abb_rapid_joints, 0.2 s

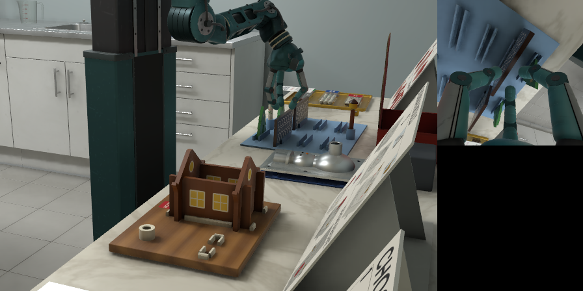R joints -82 -8 108 -38 -85 -110, 183 262 909, 0 0 -100, -98 -19 0, 31, tips 0 -24 152, 21 12 152, -21 12 152. Torso joints 840. Base. Camera 858 -1068 1234, -53 80 -29, 83 56 2
MoveAbsJ [-82.4,-8.3,107.6,-37.6,-85.3,-110.1], vmax, fine, tool0;
g_MoveTo 31.3;
Set_thumb [0.0,-23.9,152.1];
Set_index [20.7,12.0,152.4];
Set_middle [-20.7,12.0,152.4];
Set_torso [840.3];
Set_base [0.0,0.0,0.0];

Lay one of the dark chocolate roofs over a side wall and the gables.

MoveAbsJ [-82.4,-8.3,105.6,-37.8,-83.8,-109.0], vmax, fine, tool0;
g_MoveTo 31.4;
Set_thumb [0.0,-24.0,152.1];
Set_index [20.9,11.9,152.4];
Set_middle [-20.9,11.9,152.3];
